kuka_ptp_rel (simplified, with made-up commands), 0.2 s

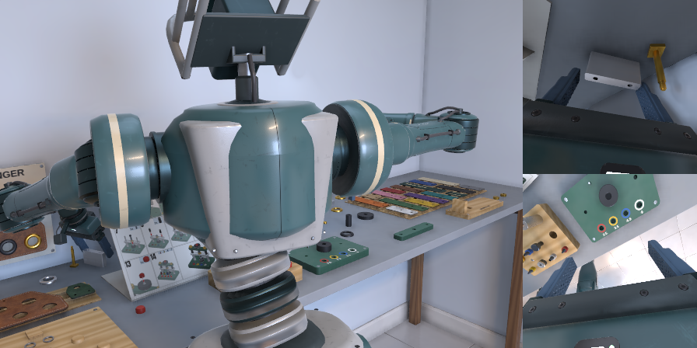R joints 88 80 -84 124 -88 94 -136, 352 -339 193, -1 -1 -100, 0 -100 1, 110. L joints 66 36 -73 54 -92 58 -36, 644 258 41, 31 -33 -89, 74 67 1, 87. Torso joints 429. Base. Camera -717 259 540, 91 -34 -22, -36 -93 -3

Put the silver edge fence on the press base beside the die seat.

L: PTP_REL {A1 -0.24, A2 -0.23, A3 0.01, A4 -0.47, A5 0.07, A6 -0.26, A7 -0.36}
